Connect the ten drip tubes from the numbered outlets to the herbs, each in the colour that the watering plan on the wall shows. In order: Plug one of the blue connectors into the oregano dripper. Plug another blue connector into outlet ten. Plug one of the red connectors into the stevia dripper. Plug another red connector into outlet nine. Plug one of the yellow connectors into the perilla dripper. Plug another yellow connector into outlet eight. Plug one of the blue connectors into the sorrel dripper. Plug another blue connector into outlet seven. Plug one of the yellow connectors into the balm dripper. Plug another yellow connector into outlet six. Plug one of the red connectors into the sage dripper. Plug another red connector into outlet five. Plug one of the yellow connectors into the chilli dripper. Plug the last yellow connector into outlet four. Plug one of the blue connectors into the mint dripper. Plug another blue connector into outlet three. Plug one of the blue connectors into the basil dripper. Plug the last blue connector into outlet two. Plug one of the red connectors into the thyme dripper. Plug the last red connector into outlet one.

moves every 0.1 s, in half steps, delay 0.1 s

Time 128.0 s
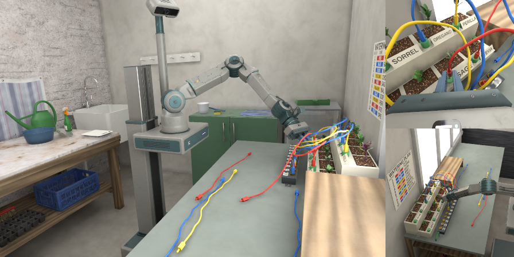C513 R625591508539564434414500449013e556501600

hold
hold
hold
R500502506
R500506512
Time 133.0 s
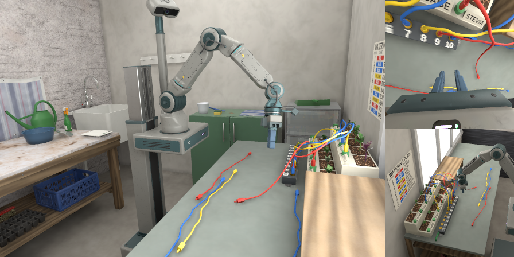C513 R576585497487596475497475403024e525470544

R455524432512476530500
R455524432510476530500
R455524430508476530500
R453524430508478532500
R453526430506478532500
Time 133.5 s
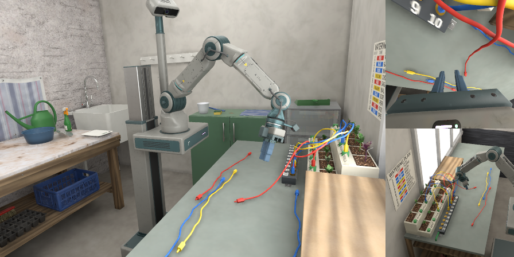C513 R564591480467592480524488404024e527481531

R453528428502478532500
R451530428498478532500
R453542430496478530500e518560470
R453554436496480526500
R466560456496488516500
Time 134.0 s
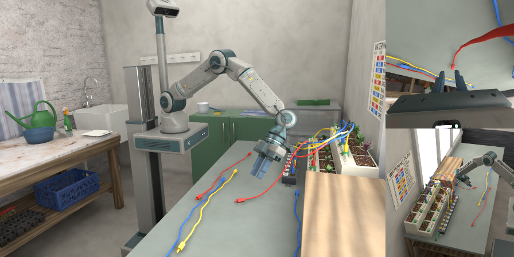C513 R552601462446580473544499410024e531495522

R480552478498494506500
R492532492498498502500
hold
hold
hold
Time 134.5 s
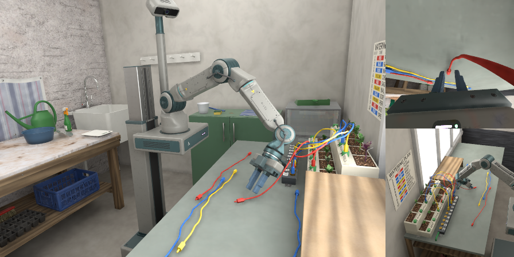C513 R548610457443576470547500412024e534504518

R478502492500510498500
R456508482500520498500
R446514477500524500500
R454522480500522500500
R472524488500514500500
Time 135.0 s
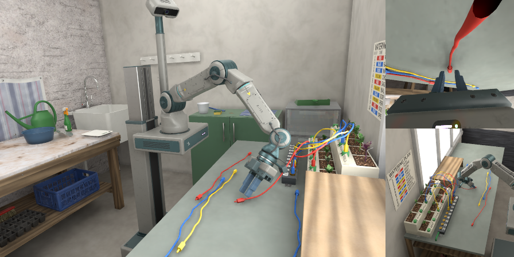C513 R539612454440577477535500407024e531506515

R488524494
R500516500
hold
hold
R500500500500500500476
